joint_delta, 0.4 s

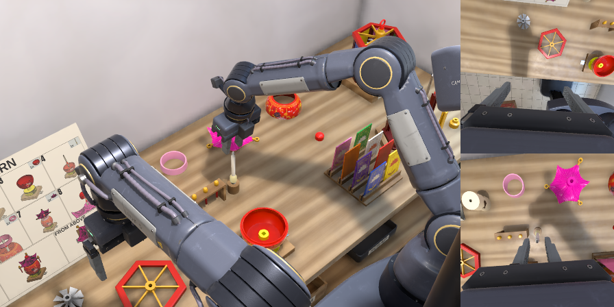R joints -19 48 -4 74 -23 56 27, 594 -88 168, 17 0 -99, 0 -100 0, 31. L joints -17 1 -20 95 -20 84 -1, 377 321 341, 0 0 -100, 0 -100 0, 110. Torso joints 530. Base. Camera -161 541 1160, 53 -44 -72, -64 -77 -1

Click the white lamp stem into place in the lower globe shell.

R510537490526490430513500 B500500500
